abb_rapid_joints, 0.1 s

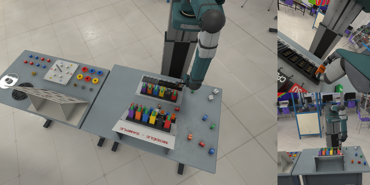R joints -5 74 100 46 -159, 346 1 56, -6 -22 -97, -98 19 2, 11, tips 17 28 124, 16 64 125, 7 45 63. Torso joints 858. Base. Camera 1026 -186 1044, -51 -10 -86, -11 99 -5
MoveAbsJ [-5.3,73.6,99.7,46.4,-159.5], vmax, fine, tool0;
g_MoveTo 11.2;
Set_thumb [16.7,28.4,123.9];
Set_index [16.0,64.4,124.9];
Set_middle [6.6,44.7,62.9];
Set_torso [858.2];
Set_base [0.0,0.0,0.0];

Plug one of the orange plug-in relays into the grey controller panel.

MoveAbsJ [-5.3,74.8,98.8,46.2,-159.5], vmax, fine, tool0;
g_MoveTo 0.0;
Set_thumb [19.7,55.9,113.4];
Set_index [20.0,37.3,113.4];
Set_middle [6.6,44.6,63.1];
Set_base [0.1,0.0,0.0];
